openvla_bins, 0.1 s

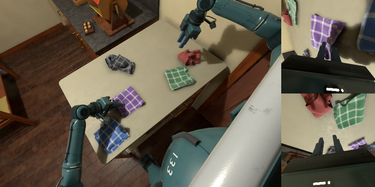R 208 -264 682, -22 44 87, 7 90 -44, 31. L -120 61 705, 62 -8 78, -53 70 49, 17. Base. Camera 1505, -9 -43 -90

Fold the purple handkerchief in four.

128 128 128 128 128 128 71 124 131 127 128 126 129 40 128 128 128
